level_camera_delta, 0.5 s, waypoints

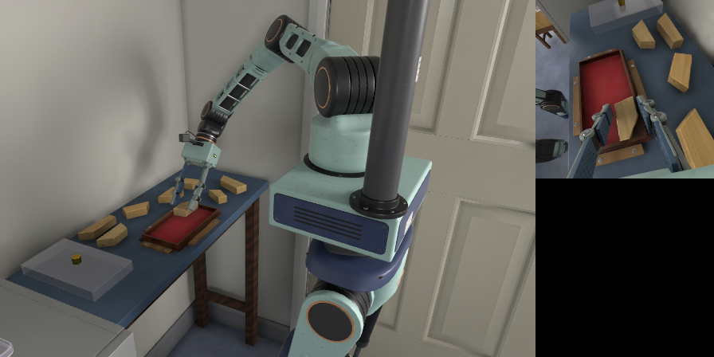R -232 579 1081, -28 77 -58, -90 0 43, 47. Base. Camera 625, 1 42 91, 100 -2 0

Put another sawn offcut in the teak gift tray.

R474462501498513502512
